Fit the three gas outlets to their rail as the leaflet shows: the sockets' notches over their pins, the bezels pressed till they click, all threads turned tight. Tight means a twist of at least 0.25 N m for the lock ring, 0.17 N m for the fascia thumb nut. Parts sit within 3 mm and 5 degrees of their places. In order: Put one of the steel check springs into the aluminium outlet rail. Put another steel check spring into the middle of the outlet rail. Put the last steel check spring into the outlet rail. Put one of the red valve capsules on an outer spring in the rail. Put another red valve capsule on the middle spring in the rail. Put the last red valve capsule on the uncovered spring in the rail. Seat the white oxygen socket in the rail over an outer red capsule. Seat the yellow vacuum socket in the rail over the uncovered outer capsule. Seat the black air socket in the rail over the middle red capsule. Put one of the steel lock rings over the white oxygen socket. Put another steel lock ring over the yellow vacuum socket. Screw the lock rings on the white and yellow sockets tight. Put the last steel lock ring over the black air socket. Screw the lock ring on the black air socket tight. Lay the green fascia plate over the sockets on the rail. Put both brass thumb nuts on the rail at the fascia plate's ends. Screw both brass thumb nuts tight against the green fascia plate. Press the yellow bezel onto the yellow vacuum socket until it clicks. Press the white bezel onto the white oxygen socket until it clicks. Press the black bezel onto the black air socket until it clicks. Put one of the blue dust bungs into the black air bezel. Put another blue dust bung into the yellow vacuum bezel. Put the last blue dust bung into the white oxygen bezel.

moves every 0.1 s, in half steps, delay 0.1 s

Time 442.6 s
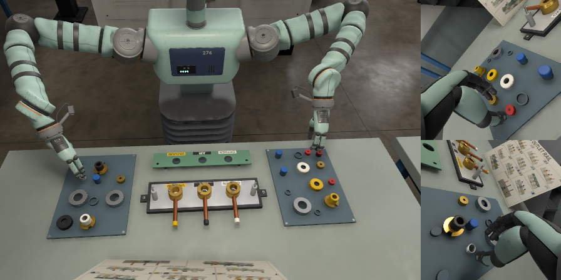C549 R405676375500600500562500422032t512517605i520562605m505561605e361612456 L587674403500600500493500600033t513483604i520438605m505438605e620606488

R502508503
R502522503
R501536502
R501544502500502500500
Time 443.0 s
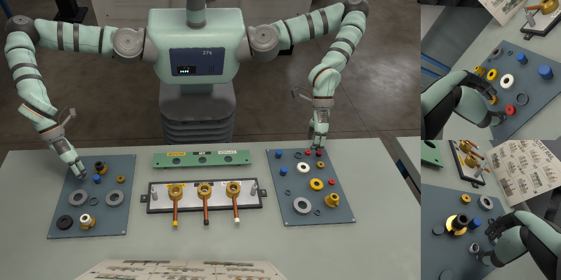C549 R406679375500600500562500422032t512517605i520562605m505561605e361613455 L587674403500600500493500600033t513483604i520438605m505438605e620606488

R501536502
R501522502
R499510503
hold
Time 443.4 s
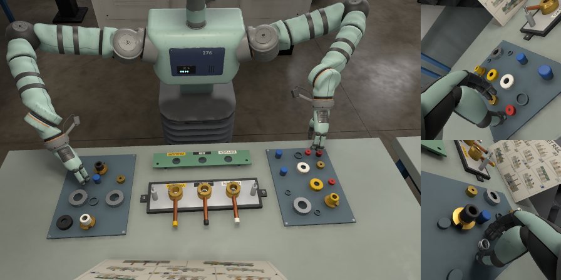C549 R406687375500600501562500421032t512517605i520562605m505561605e361616453 L587674403500600500493500600033t513483604i520438605m505438605e620606488

hold
Rt500504500i500497500m500497500
Rt500506500i500495500m500495500
Rm500495500
Rt500505500i500495500m500495500
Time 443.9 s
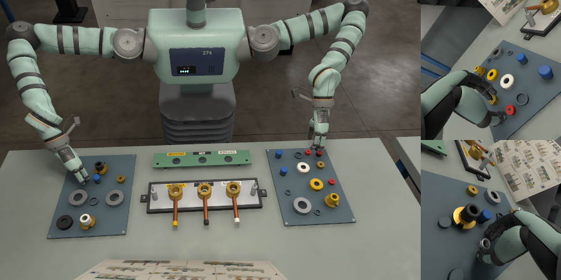C549 R406687375500600501562500421023t512521605i520558605m505557605e361616453 L587674403500600500493500600033t513483604i520438605m505438605e620606488

Rt500505500i500495500m500495500
Ri500495500m500495500
Rt500505500i500495500m500494500
Rt500500499i500495500m500494500
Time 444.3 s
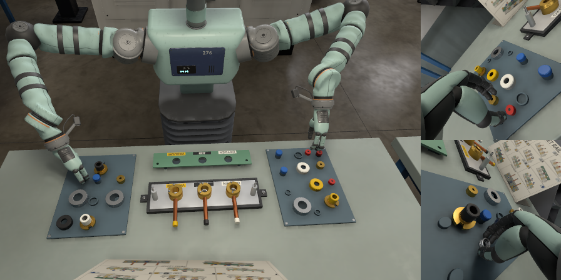C549 R406687375500600500562500421015t513525605i520553605m505553606e361616453 L587674403500600500493500600033t513483604i520438605m505438605e620606488

Rt500504499i500498500m500498499
Rt501511497i499497499m500497498
Rt502518494i499495497m500495496
Rt502518494i499494497m500493496
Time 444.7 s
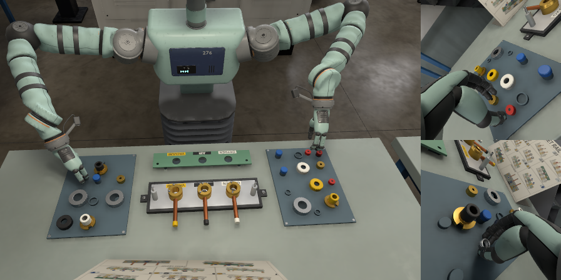C549 R406687375500600500562500421013t513527604i520552606m505552605e361616453 L587674403500600500493500600033t513483604i520438605m505438605e620606488

Ri499491497m500491496
Rt501515495
hold
hold
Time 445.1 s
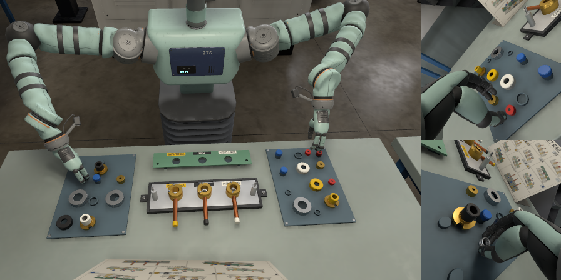C549 R406687375500600500562500421012t513527604i521552605m506551605e361616453 L587674403500600500493500600033t513483604i520438605m505438605e620606488

hold
R501484502500498500500
R501464502500496500500
R501438502500492500500
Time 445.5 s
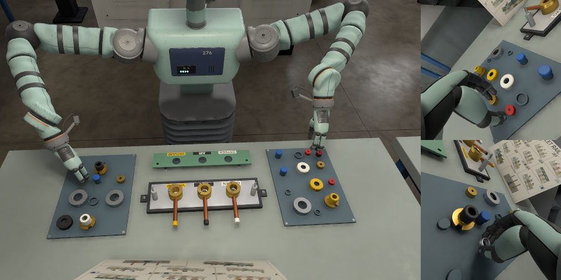C549 R406685375500600501562500422012t513527604i521552605m506551605e361616453 L587674403500600500493500600033t513483604i520438605m505438605e620606488

R507416500500490500500
R533416496500488500500
R562432491500486500500
R586460483500486500500e511518444
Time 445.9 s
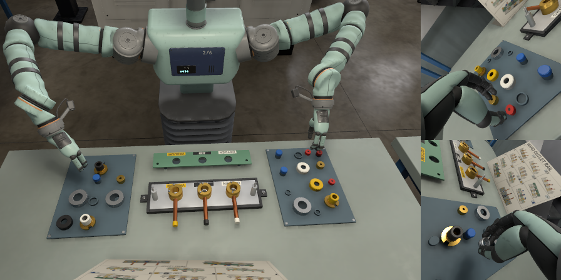C549 R411669374500600500568500427012t513527604i521552605m506551605e361612455 L587674404500600500493500600033t513483604i520438605m505438605e620606488

R598484480500486500500
R602494480500486500500
R604496482499486498500
R604498482499486498500
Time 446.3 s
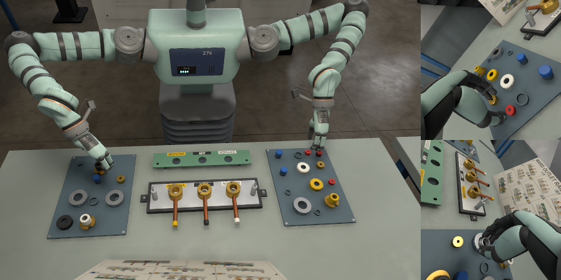C549 R432666369499600501576501435012t513527604i521552605m506551605e365617440 L587674403500600500493500600033t513483604i520438605m505438605e620606488

R604498482499486498500
R604496482499486498500
R604496482499486498500e562512425
R604498482499486498500
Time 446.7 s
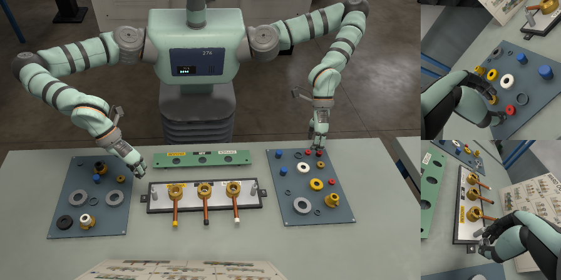C549 R458666364500600501583501445012t513527604i521552605m506551605e379623418 L587674403500600500493500600033t513483604i520438605m505438605e620606488

R602502483497486499500
R587520485497486499500
R567536487499488498500
R536540494499492498500
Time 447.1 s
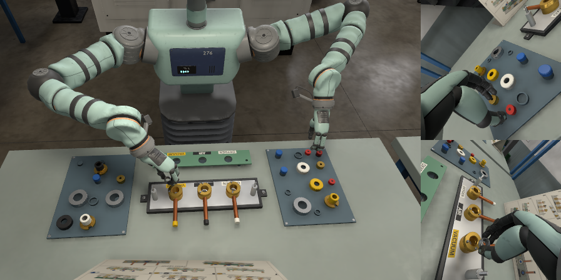C549 R478670361500600501589501454012t513527604i521552605m506551605e393628407 L587674403500600500493500600033t513483604i520438605m505438605e620606488

R509532499499494498500
R497516502
R497504502t502516495m499492497
hold
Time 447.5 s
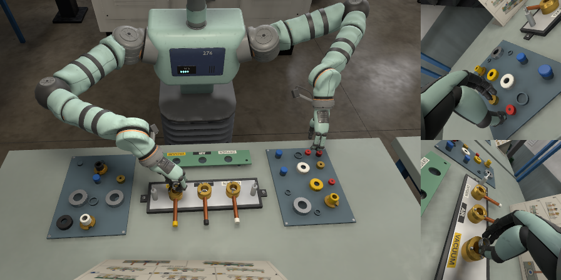C549 R479675360500600501590500456012t513527604i521552605m506551605e395631406 L587674403500600500493500600033t513483604i520438605m505438605e620606488

hold
hold
hold
R497498502
R495498503
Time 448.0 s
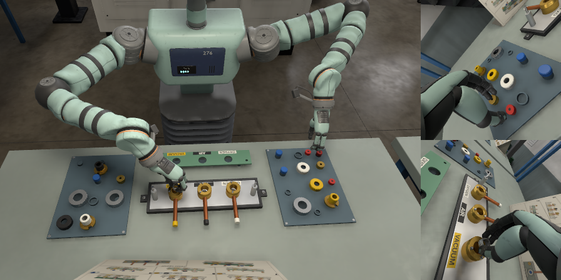C549 R479675360500600501590500456011t513527604i521552605m505551605e394631406 L587674403500600500493500600033t513483604i520438605m505438605e620606488

hold
hold
hold
R498504501 L498508501
R498510501 L498522501
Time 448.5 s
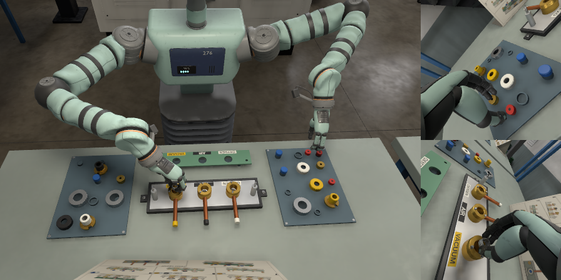C549 R479675360500600501590500456011t513527604i521552605m505551605e394631406 L587674403500600500493500600033t513483604i520438605m505438605e620606488

R498512501 L498536501
R498510501 L499546503
L499538503
L499524503
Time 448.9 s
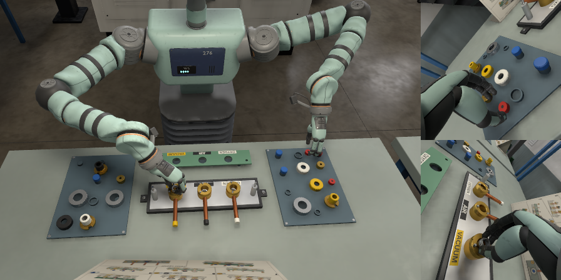C549 R479678360500600501590500456011t513527604i521552605m505551605e394633406 L587682403500600500493500600033t513483604i520438605m505438605e621608485

L498510501
hold
hold
hold
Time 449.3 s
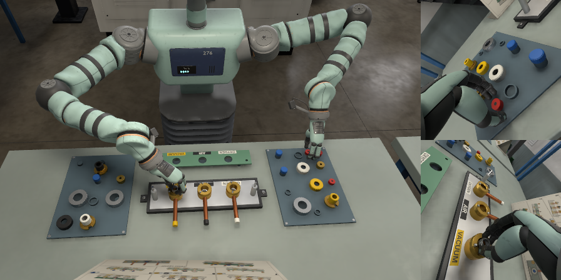C549 R479678360500600501590500456011t513527604i521552605m505551605e394633406 L587686403500600500493500600033t513483604i520438605m505438605e622609483

Rt501508498i499495499m500496499 Lt500496500i500504500m500505500
R499498503t501500500i500499500m500499500
Rt500499500i500501500m500501500 Lt500496500i500504500
Rt500499500i500502500m500502500 Lt500496500i500504500m500505500
Rt500499500i500503500m500503500 Li500504500m500504500
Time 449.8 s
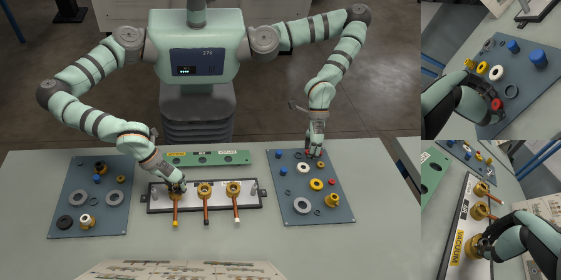C549 R479678360500600501590500456015t513525605i521552606m505552606e394633406 L587686403500600500493500600025t513479604i520442605m505443605e622609483

R498498501t500498500i500503500m500503500 Lt500497500i500504500m500505500
Rt499494500i500506500m500507500 Lt500497500i500504500m500505500
Rt499494499i499506499m500507499 Lt500497500i500504500m500505500
Rt499494499i499504499m500507499 Lt500497500i500504500m500505500
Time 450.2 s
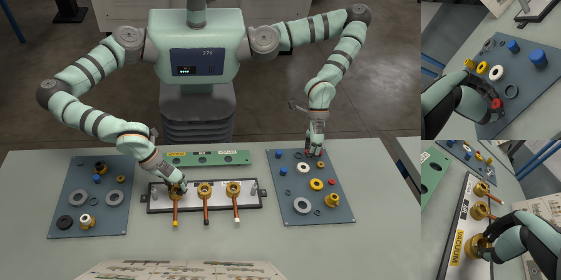C549 R479678360500600501590500456025t513521605i521558605m505558605e394633406 L587686403500600500493500600016t513476604i520447605m505448605e622609483

Rt500499500i499501500m500503500 Lt500501500i500504500m500499500
Rm500499500 Li500505500
Lt500494498i500502499m500503498
Rm500498500 Lt501486496i499503498m500507497
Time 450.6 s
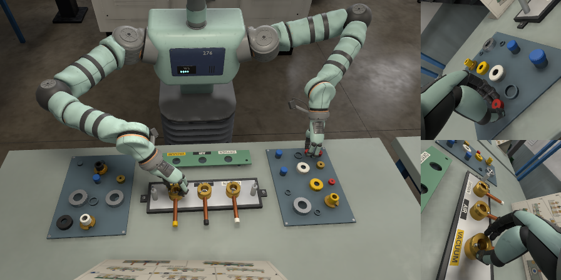C549 R479678360500600501590500456028t513519604i520559605m505560605e394633406 L587686403500600500493500600016t513478605i520450606m505448605e622609483

Lt501488497i499501498m500506498
Lt501491498i499502499
Lt501491498i499504499
Lt501490498i499506499m499506498
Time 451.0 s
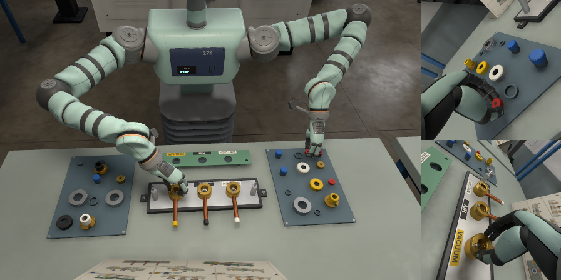C549 R479678360500600501590500456027t513520605i520559605m505559605e394633406 L587686403500600500493500600014t513475604i520449605m506450605e622609483

hold
Lt500489497
R499490503 L499488503502498499500
R499476503 L499474503502496499500
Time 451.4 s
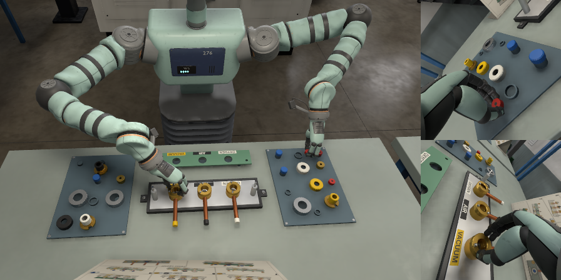C549 R479678360500600501590500456027t513520605i520559605m505559605e394633406 L587685403500600501492499600013t513475604i520449605m505450605e622609483

R490456499500498500500t500495500i500505500m500506500 L497450502499492498500
R475438494500494500500t500493500i500507500m500507500 L494420501499488498500
R451442485500492500500t500494500i500506500 L475412494500484500500
R421466473500490500500 L444424480500482500500t501488496m500506497
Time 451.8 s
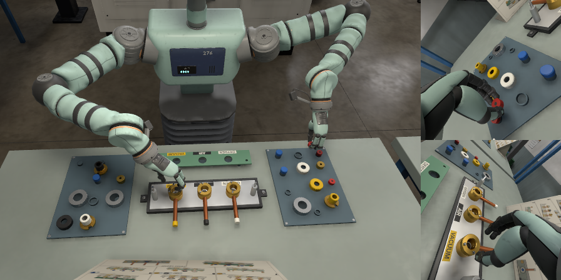C549 R474667358500600501591500459038t513514605i520565605m505565605e392628408 L585671403500600500484500599013t513475604i520449605m505450605e621606486

R403486463500490500500 L418450468500482500500t501486496i499507498m500507497
R399498461500490500500 L403478463500482500500t501485495i499507497m500508496e496534367
R399500461500492500500 L396492460500480500500e475524347
R398498463498492501500 L396496460499480498500
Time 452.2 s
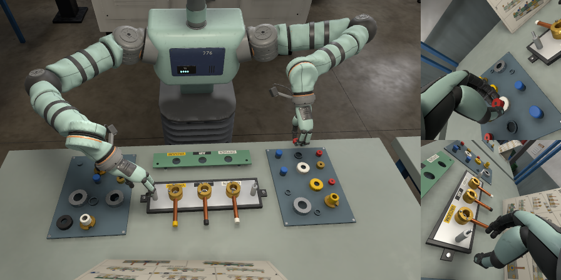C549 R452666349500600501594500466040t513513605i520565605m505566605e385629412 L565665394500600501469499595012t513475604i520450605m505450605e620612459

R399496465498490501500 L397496464499480498500
R400496467500490500500 L395496465500482500500
R403500467501492502500 L396496463498482501500
R409508469499492503500 L397498462498480501500
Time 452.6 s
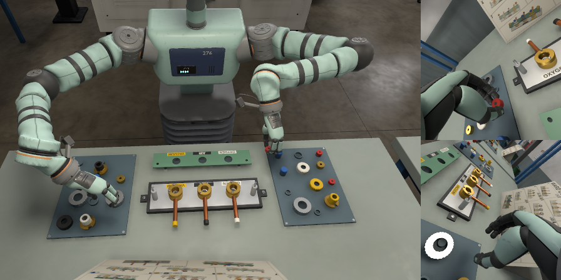C549 R433666342501600500596499472040t513513605i520566605m505566605e384630413 L545664387500600501458499591012t513474604i520449605m506450605e608613436

R432514476498494501500 L397498462498480501500
R465522488499496503500 L396498463498482501500
R489520497499498503500 L397496464498482501500
L399496465498482501500
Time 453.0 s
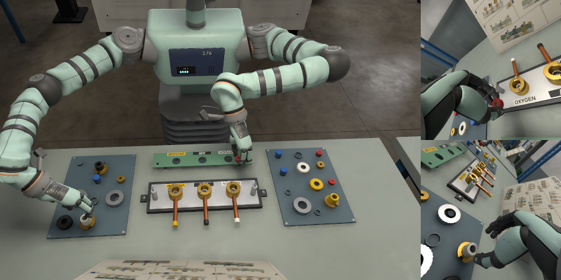C549 R420671337500600500597500477040t513513605i520566605m505566605e386633412 L519665376501600501443499582012t513474604i520449605m506450605e577607414

L401496464498482501500e382504464
L400498462498482501500e381510474
L399498461499482503500e377516483
L398496463499482503500e378520495
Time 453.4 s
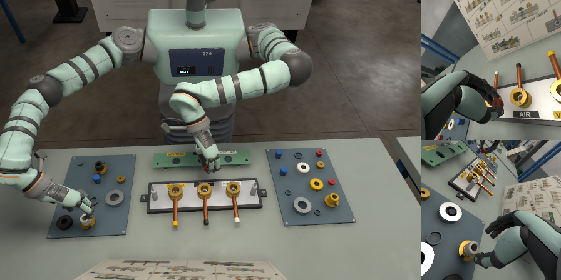C549 R420671337500600500597500477040t513513605i520566605m505566605e386634412 L497665367501600502432500573012t513474604i520449605m506450605e550607408

L408508467497482502500e382534501
R502496503 L422532472497482502500
L448544480498484504500
L480540491498490504500
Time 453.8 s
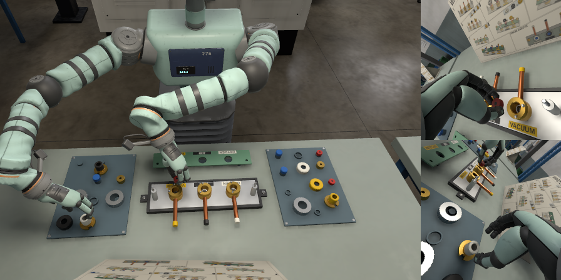C549 R420671337500600500597500477040t513513605i520566605m505566605e386633412 L479670361501600501422500563012t513474604i520449605m506450605e527615409

L500528500499496503500
L505510501498498501500t500488496i499506498m499507497
L504500502t500490498i499504499m499506498
Lt500490497
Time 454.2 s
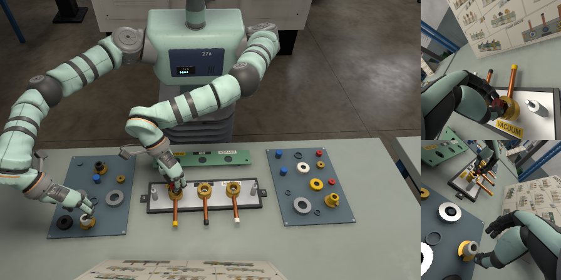C549 R421671337500600500597500477040t513513605i520566605m505566605e386633412 L479674360500600501421500561013t513475604i520449605m505450605e525618409

hold
Li500505498
hold
R508496505 L507496503
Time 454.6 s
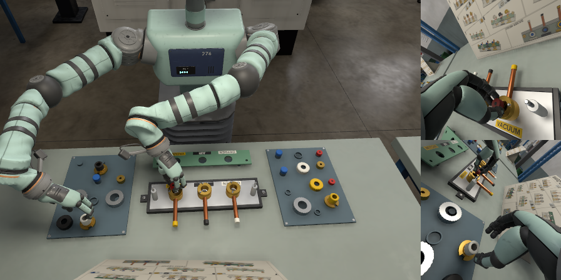C549 R420671337500600500597500477040t513513605i520566605m505566605e386633412 L478674360500600500421500561013t513475604i520449605m505451605e525618409

hold
hold
L502498503
hold
hold
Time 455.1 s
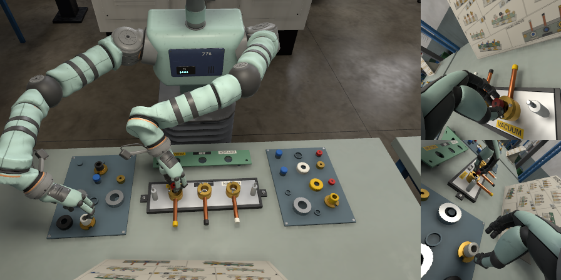C549 R421671337500600500597500477040t513513605i520566605m505566605e386634412 L479674360500600500421500561013t513475604i520449605m505451605e526618409

L504500502
L505508504
L505510504
L504510502
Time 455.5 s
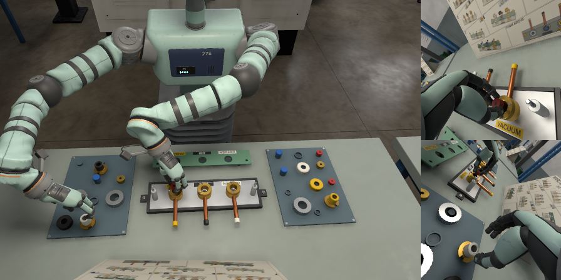C549 R421671337500600500597500477040t513513605i520566605m505566605e386634412 L479676360500600500421500561013t513475604i520449605m505451605e526619409

L502508503
L502504503
L502502503
hold
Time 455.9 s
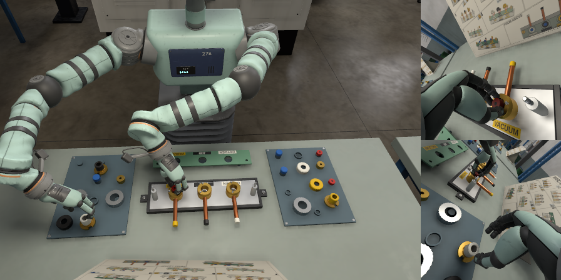C549 R421671337500600500597500477040t513513605i520566605m505566605e386634412 L479678360500600500421500561013t513475604i520449605m505451605e526620409

hold
Lt499490497m500506497
hold
Lt500495499i499502500m500503499
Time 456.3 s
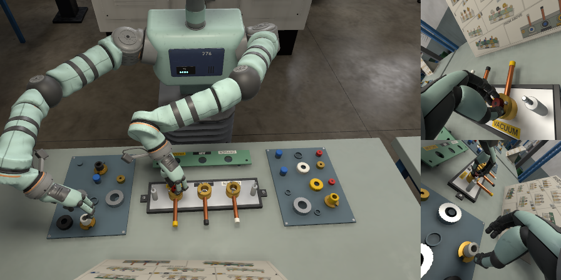C549 R421671337500600500597500477040t513513605i520566605m505566605e386634412 L479678360500600500421500561012t513475604i520449605m505451605e526620409

Lt501500500i500499500m500500501
Lt500501500m500499500
Lt500502500i500498500m500498500
Lt500502500i500498500m500497500
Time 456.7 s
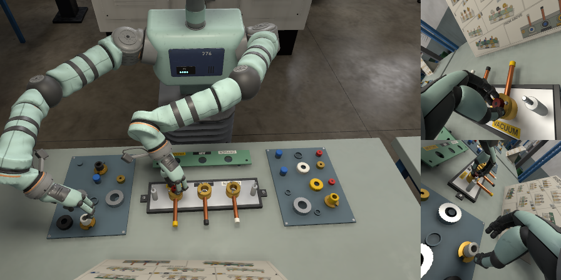C549 R421671337500600500597500477040t513513605i520566605m505566605e386634412 L479678360500600500421500561016t514476604i520448605m505450605e526620409

Lt500503500i500497500m500496500
Lt499505500i500495500m500491500
Lt499506500m500491500
Li500496500m501491500
